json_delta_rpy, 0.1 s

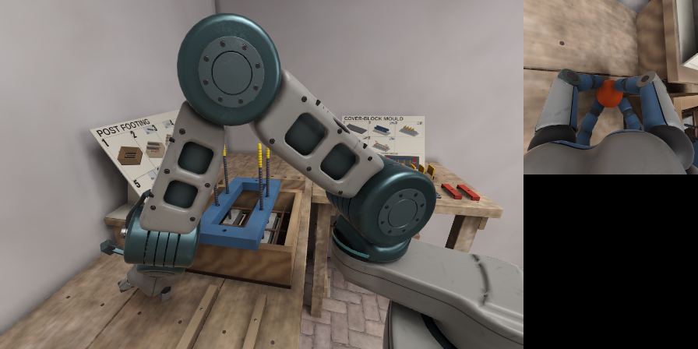R 671 54 43, 64 -30 -71, -42 -91 0, 40, tips 0 -29 156, 21 0 155, 0 30 157, -24 0 155. Base. Camera 235 330 470, 41 -83 -37, -90 -43 -3

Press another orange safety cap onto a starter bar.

{"arm": {"position": {"x": -0.1, "y": 0.2, "z": 5.6}, "grip": 0.15}}
